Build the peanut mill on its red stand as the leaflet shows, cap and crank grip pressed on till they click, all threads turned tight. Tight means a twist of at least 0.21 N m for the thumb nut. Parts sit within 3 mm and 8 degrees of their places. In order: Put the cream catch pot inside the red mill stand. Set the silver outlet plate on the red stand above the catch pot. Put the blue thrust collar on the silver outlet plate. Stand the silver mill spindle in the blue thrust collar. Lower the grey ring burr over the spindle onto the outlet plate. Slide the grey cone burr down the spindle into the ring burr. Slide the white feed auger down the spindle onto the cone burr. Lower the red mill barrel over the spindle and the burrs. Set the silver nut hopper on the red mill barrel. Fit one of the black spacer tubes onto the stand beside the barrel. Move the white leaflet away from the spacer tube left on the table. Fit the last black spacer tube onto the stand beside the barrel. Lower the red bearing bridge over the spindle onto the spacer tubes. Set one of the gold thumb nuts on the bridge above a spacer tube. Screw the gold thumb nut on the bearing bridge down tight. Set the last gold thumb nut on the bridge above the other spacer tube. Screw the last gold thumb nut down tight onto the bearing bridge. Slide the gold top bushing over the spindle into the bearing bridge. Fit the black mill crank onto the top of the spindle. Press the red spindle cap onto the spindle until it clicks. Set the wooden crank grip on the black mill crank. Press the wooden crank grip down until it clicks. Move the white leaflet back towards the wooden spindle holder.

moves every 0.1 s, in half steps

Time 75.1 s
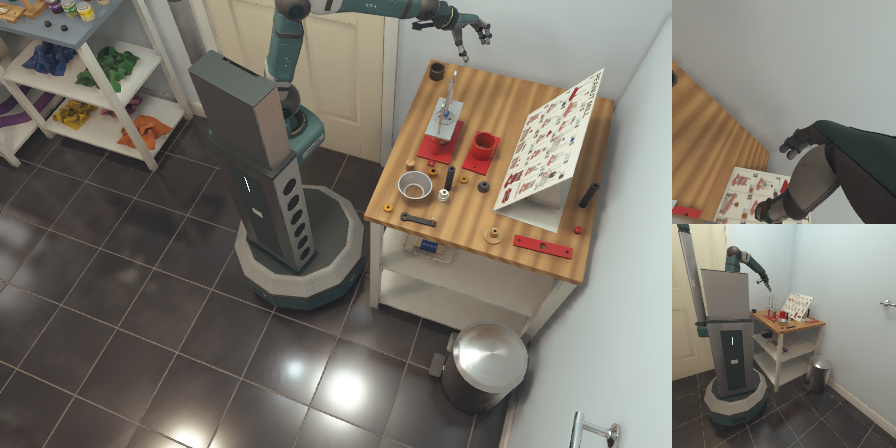C559 R591769560544583466572489568071t515503624i523590625m506590625e464706540

R479568561500488500500
R475576570500486500500
R475580573500484500500
R474580575500484500500
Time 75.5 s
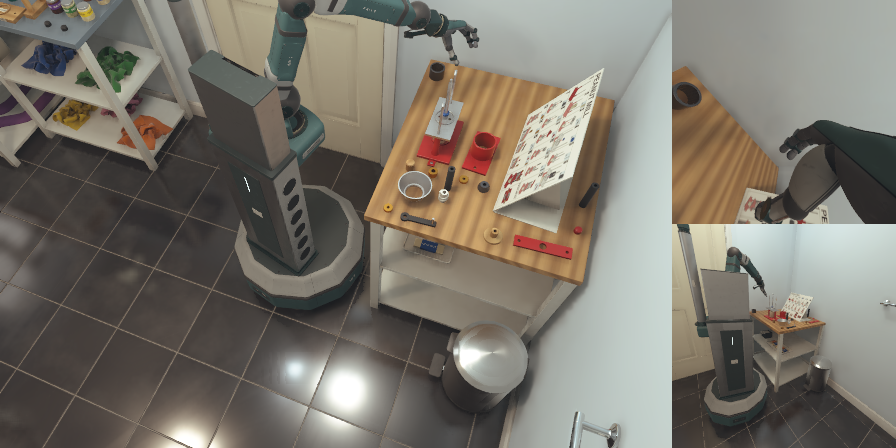C559 R586784572547583470566490575071t515503624i523590625m506590625e467707542

R476580576500484500500
R473578576502486501500
R473580576502486501500
R473578576500484500500
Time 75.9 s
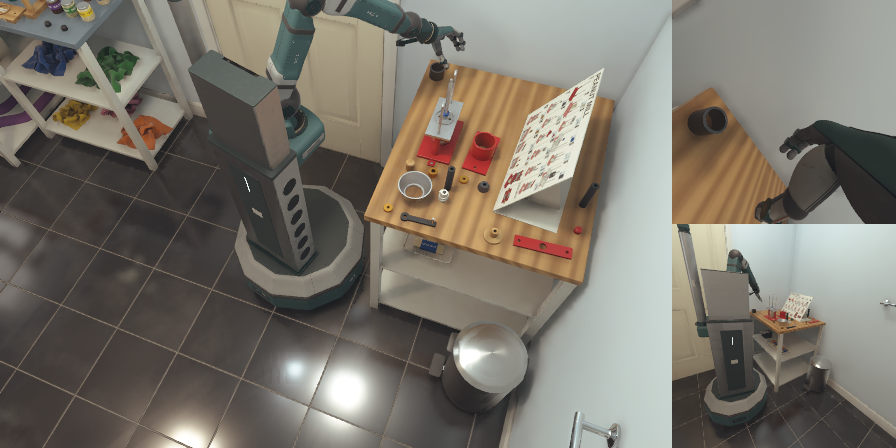C559 R581801587549584476558490581072t515503624i523590625m506590625e473709548

R474578575500484500500
R475576573500486500500
R476572569501486498500
R478560558501488498500
